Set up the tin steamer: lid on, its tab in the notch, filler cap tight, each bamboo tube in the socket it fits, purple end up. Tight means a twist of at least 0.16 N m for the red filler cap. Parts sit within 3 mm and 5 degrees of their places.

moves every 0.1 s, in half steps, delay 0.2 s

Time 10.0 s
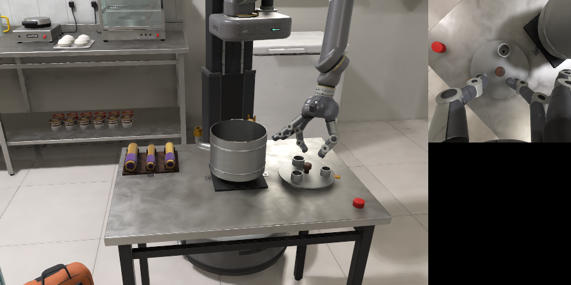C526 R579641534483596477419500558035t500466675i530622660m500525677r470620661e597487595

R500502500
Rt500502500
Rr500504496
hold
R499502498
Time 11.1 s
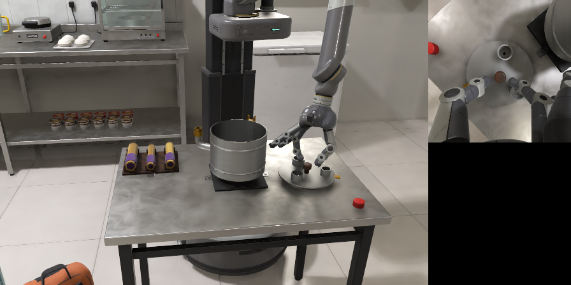C526 R577650532483596477418500558036t500469676i530625657m500529678r470622660e596494589

R498508499t500502500i500500499m500498500r500504497
R499502498t500501499i500500499m500497499
R499502498t500510497i500497502m500484495r500501499
Rt500519493i500495504m500471488r500495504
Rt500523491i500493505m500466484r500493506
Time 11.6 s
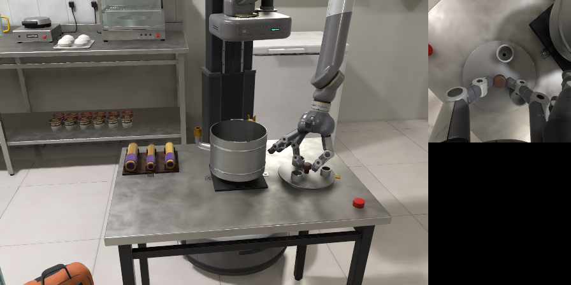C526 R577652531484596477418500558023t500475675i530623657m500522678r470624658e596496588

Rt500522491i500492506r500492506
R500498500t500521492i500492506m500468485r500492506
R500484500t500520492i500493505r500492506
R500466500i500492505m500469486r500492505
R500442500i500492505r500492505e493452519
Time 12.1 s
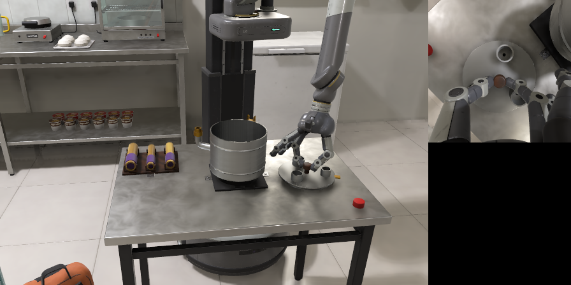C526 R577651531484596477418500558020t500477675i530612666m500521677r470612667e596495588

R499422502t500519492i500493504m500470486r500493504e491438529
R500406500i500494504r500492504e492430541
R500398500i500494504e492428548
R498394501i500494503r500494503e489428553
R494396502501498502500i500493504r500494503e481430551
